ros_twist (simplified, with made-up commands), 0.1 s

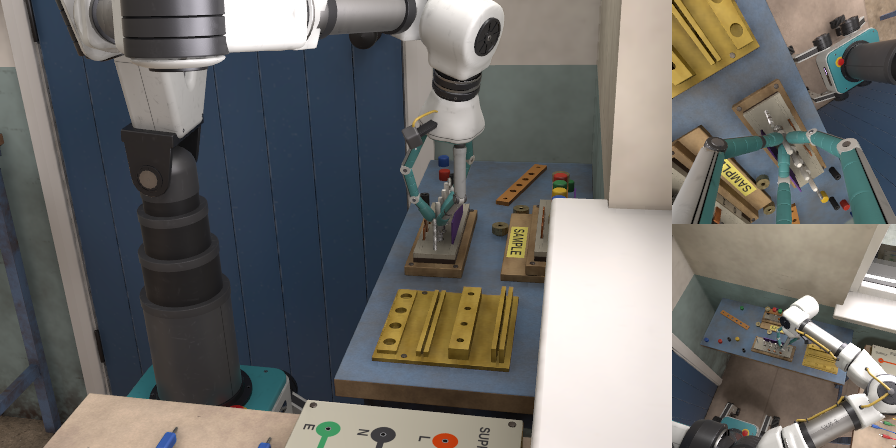R 493 -163 69, -16 25 -96, -48 83 29, 5, tips 0 -8 200, 8 5 201, -8 5 201. Base. Camera 668 -1287 569, -25 88 -41, 97 25 -7

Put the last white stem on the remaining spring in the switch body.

twist: {linear: {x: 0.000, y: 0.000, z: 0.000}, angular: {x: 0.00, y: 0.00, z: 0.00}}
gripper: {position: 0.000}
thumb: {thumb_x: 0.000, thumb_y: 0.010, thumb_z: -0.001}
index: {index_x: 0.000, index_y: 0.000, index_z: 0.000}
middle: {middle_x: 0.000, middle_y: 0.000, middle_z: 0.000}
cmd_vel: {linear: {x: 0.000, y: 0.000}, angular: {z: 0.00}}
